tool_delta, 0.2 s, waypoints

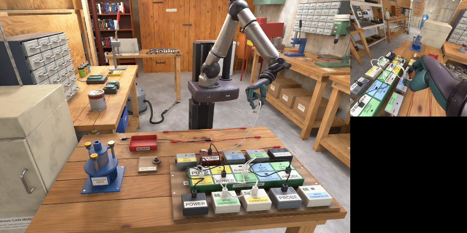R 356 380 843, -6 85 -52, -98 -15 -13, 5, tips 16 32 124, 16 60 125, 6 45 62, -10 43 56, -22 41 51. Base. Camera 670, -1 45 89, 100 1 0

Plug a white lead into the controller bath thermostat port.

R542497558498508501495t502516495i502487495m500499501r500499500l500500500 B500500500
